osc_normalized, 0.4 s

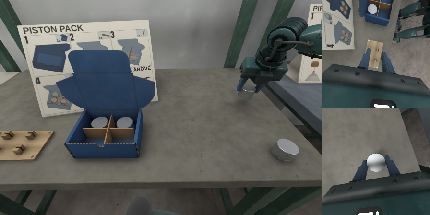R 524 -380 898, 32 -11 -94, -32 -95 0, 49. L 431 363 1033, -6 -42 -90, -99 12 1, 30. Base. Head -7 40. Camera 114 -11 1192, 76 -10 -65, -13 -99 0

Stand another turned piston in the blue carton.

[-0.176, 0.400, 0.256, 0.002, -0.002, 0.056, 0.30, 0.000, 0.000, 0.000, 0.000, 0.000, 0.000, 0.45, 0.000, 0.000, 0.000, 0.000, 0.000]
